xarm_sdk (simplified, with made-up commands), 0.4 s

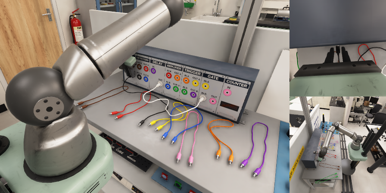R 588 244 899, 38 1 -93, 1 -100 0, 24. Base. Camera -78 -336 1306, 69 50 -53, 59 -81 1
arm.set_servo_cartesian([587.5, 243.9, 899.4, -179.8, -22.1, 0.6])
arm.set_gripper_position(188)
base.move(0.0, 0.0, 0.0)

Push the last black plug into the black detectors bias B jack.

arm.set_servo_cartesian([566.6, 238.2, 927.3, -179.8, -22.1, 4.6])
base.move(0.0, 0.1, 0.0)
